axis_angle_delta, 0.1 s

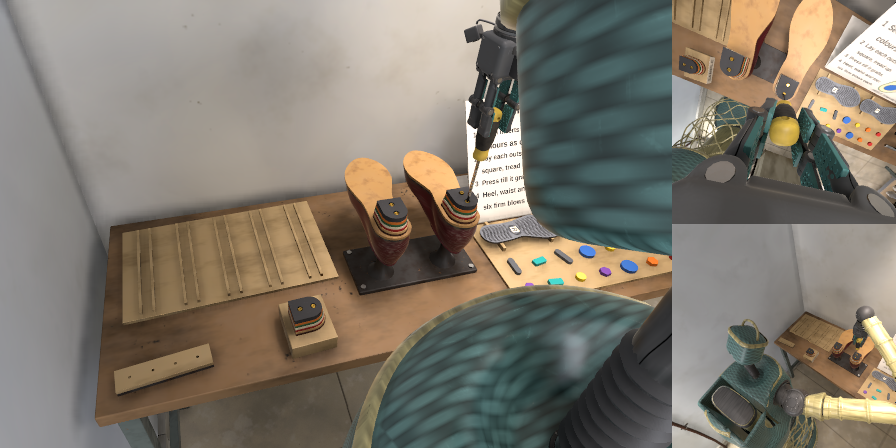R 569 -359 394, 0 0 -100, -2 -100 0, 30. Base. Camera 2 204 822, 66 -32 -67, -41 -91 3

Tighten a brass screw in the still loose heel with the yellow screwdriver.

position: 0.0 0.0 -0.4; rotation: 0.00 0.00 -1.00 14.9; gripper: 0.0
base: 0.0 0.0 0.0
